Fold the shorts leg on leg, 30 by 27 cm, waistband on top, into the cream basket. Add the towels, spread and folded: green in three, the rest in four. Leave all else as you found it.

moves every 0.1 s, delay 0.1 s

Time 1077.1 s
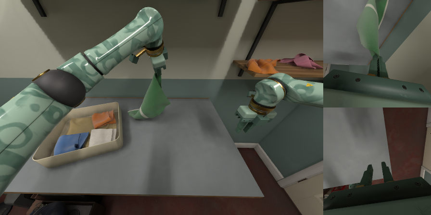C541 R590602325500600500600500500026e629533266 L498556376509587549471455584002e442537306 E500540

hold
hold
hold
hold
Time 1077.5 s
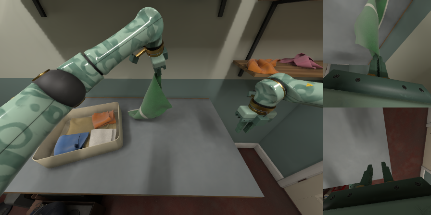C541 R590602325500600500600500500026e629533266 L498556376509587549471455584002e442537306 E500540

hold
hold
hold
hold
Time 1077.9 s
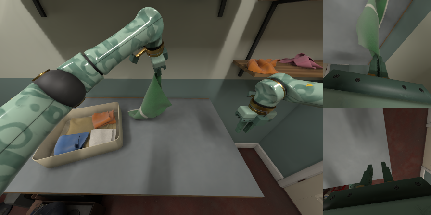C541 R590602325500600500600500500026e629533266 L498556376509587549471455584002e442537306 E500540

hold
hold
hold
hold
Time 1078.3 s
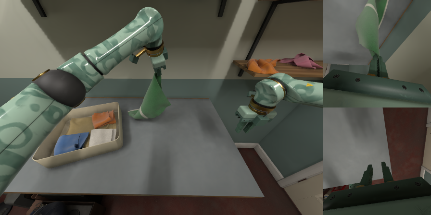C541 R590602325500600500600500500026e629533266 L498556376509587549471455584002e442537306 E500540

hold
hold
hold
hold
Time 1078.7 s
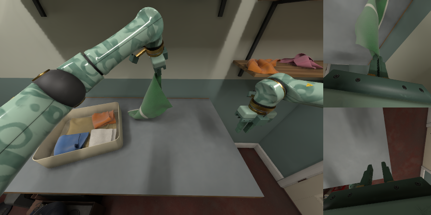C541 R590602325500600500600500500026e629533266 L498556376509587549471455584002e442537306 E500540

hold
hold
hold
hold
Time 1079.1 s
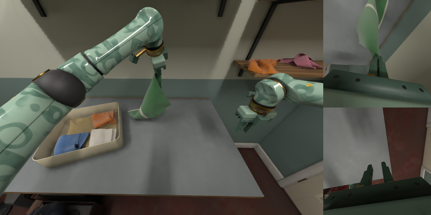C541 R590602325500600500600500500026e629533266 L498556376509587549471455584002e442537306 E500540

hold
R496500500498503501520 L498498496499500500500
R492500501496507501500 L496498492
R488499501494511501500 L493497488498500501500
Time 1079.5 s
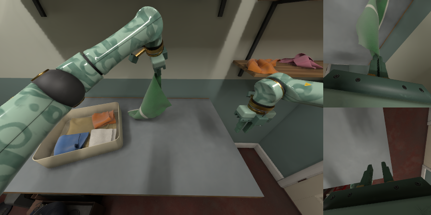C541 R589602325499600498600501497041e629533267 L498556375509587549471455585002e441537306 E500540

R486499501493513502500 L492497486497500501500
R485500502493514503500 L493496485496501501500
R484500501493515503500 L492496485496501501500
R483500501492514503500 L493496485496500501500
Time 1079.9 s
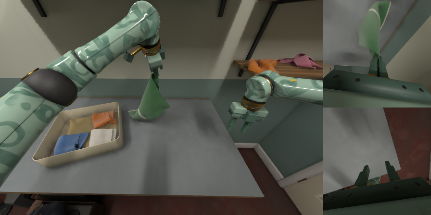C541 R584602326495599489598502480046e625533273 L495555370508589546472458586002e437536306 E500540

R483500501492514503500 L493497486496500501500
R484499502493514502500 L493497486496500500500
R484499502493514502500 L493496486496500500500
R482499501492514503500 L494496486496501501500
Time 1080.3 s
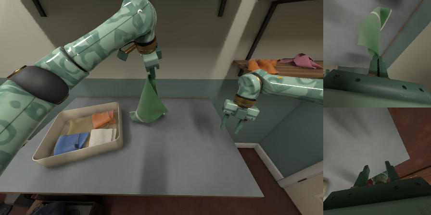C541 R576602327487597478590502456046e621534278 L492554363508591541472463589002e432534305 E500540

R482500500492515503500 L495497486497500501500
R482500501494514504500 L495497487497499501500
R481499502496514506500 L495497487497498500500
R481499502496514507500 L495497487497497500500
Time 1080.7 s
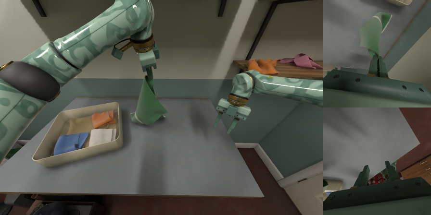C541 R568602327477593472578501438046e618537282 L489552357506593537472466590002e429532304 E500540

R481499501496515507500 L495497487498497500500
R480499502496515508500 L495497488498497500500
R480499502496514508500 L495497488497497501500
R480499502496514507500 L496497488497497501500
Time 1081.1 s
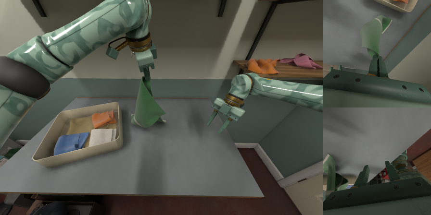C541 R559602328461588473562504422046e618541283 L487552352504594534468469589002e425529303 E500540

R480499502497515507500 L496497488498496500500
R480498502497515507500 L496498488498496500500
R480498502496514507500e502506498 L496497489498497500500
R479499502496514508500e502506498 L497497489497497500500
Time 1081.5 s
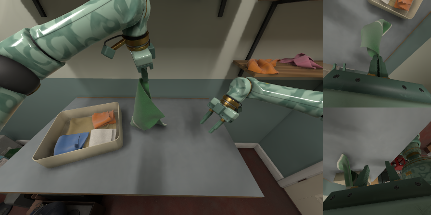C541 R550601329447582478543504410046e619545282 L486551347502595532464471589002e423526302 E500540

R479499502496514508500 L497498489497497500500
R480498501496515507500 L497497489498497500500
R480498501496514507500 L497497490498497500500
R484498501498511506500 L498498492498498500500
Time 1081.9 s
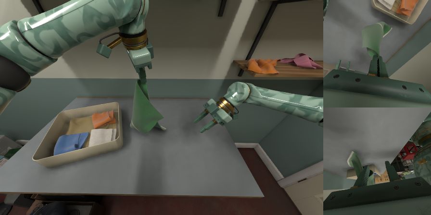C541 R541601330434574486522501403046e619548281 L484550343501596529460474588002e421523300 E500540

R490499501499507504500 L499499495499498500500
R496500500499503502500 L499499497499499500500
R499500500
hold
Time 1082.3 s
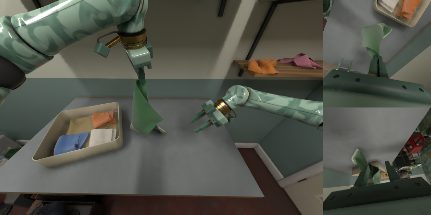C541 R537601331430571490513500401046e620550280 L484549341500596527458475587002e420521299 E500540

hold
hold
hold
L501499499
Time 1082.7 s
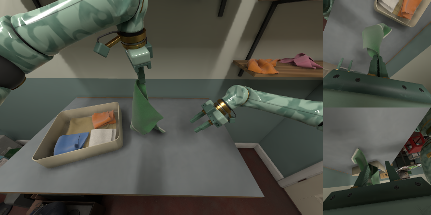C541 R537601331430571490514500401046e620550281 L484549341500596527458475587002e420521299 E500540

hold
hold
hold
hold
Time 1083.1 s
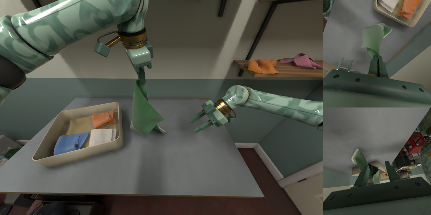C541 R537601331430571490514500401046e620550280 L484549341500596527458475587002e420521299 E500540

hold
hold
hold
hold
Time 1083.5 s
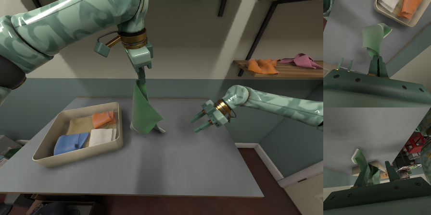C541 R537601331430571490514500401046e620550280 L484549341500596527458475587002e420521299 E500540

hold
hold
hold
hold
